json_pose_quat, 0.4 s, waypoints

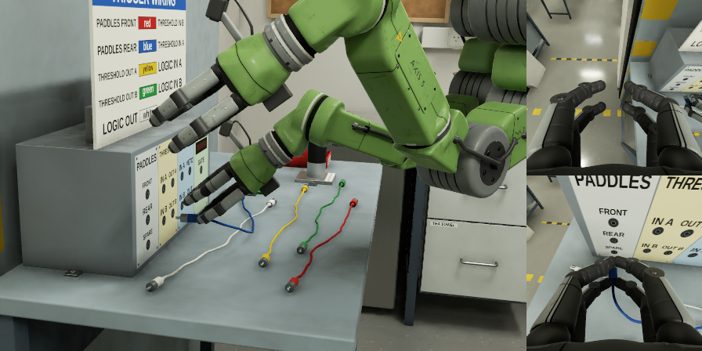R 558 170 987, 77 11 -63, 15 -99 0, 0, tips 18 -3 146, 18 6 146, -18 7 146, -18 -12 146. L 491 469 1173, 79 0 -61, 0 -100 0, 25, tips 18 21 146, 18 -20 146, -18 -20 146, -18 20 146. Base. Camera 238 1187 1300, 20 -95 -23, -98 -21 3
{"right": {"position": [0.558, 0.170, 0.987], "rotation": [0.029, -0.901, -0.067, -0.429], "gripper": 0.000, "thumb": [0.018, -0.003, 0.146], "index": [0.018, 0.006, 0.146], "middle": [-0.018, 0.007, 0.146], "ring": [-0.018, -0.012, 0.146]}, "left": {"position": [0.491, 0.469, 1.173], "rotation": [0.002, 0.898, 0.000, 0.440], "gripper": 0.025, "thumb": [0.018, 0.021, 0.146], "index": [0.018, -0.020, 0.146], "middle": [-0.018, -0.020, 0.146], "ring": [-0.018, 0.020, 0.146]}, "base": [0.000, 0.000, 0.000]}

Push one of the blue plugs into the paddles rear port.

{"right": {"position": [0.590, 0.186, 0.980], "rotation": [-0.004, -0.902, -0.004, -0.431], "thumb": [0.018, 0.026, 0.124], "index": [0.018, -0.037, 0.112], "middle": [-0.018, -0.034, 0.113], "ring": [-0.018, 0.030, 0.115]}, "left": {"position": [0.491, 0.470, 1.173], "gripper": 0.026, "thumb": [0.018, 0.021, 0.147], "index": [0.018, -0.021, 0.146], "middle": [-0.018, -0.021, 0.146], "ring": [-0.018, 0.021, 0.146]}}
